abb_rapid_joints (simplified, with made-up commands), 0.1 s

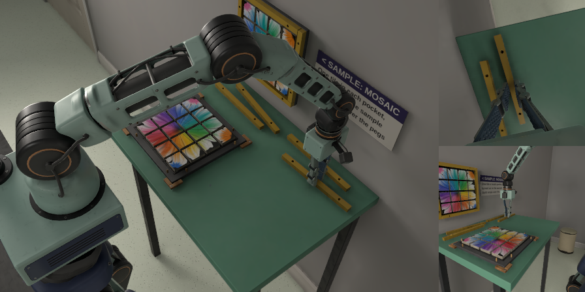R joints 20 64 7 72 -9 44 -104, 612 -170 29, 0 0 -100, -100 -6 0, 15. Torso joints 437. Base. Camera -58 -628 1035, 39 53 -75, 80 -60 0
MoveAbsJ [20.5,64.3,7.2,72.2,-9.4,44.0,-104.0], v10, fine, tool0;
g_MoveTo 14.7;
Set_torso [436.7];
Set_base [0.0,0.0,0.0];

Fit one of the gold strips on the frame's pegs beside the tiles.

MoveAbsJ [20.5,63.8,7.2,72.4,-9.3,44.2,-104.0], v20, fine, tool0;
g_MoveTo 0.1;
Set_base [-0.2,-0.1,0.0];
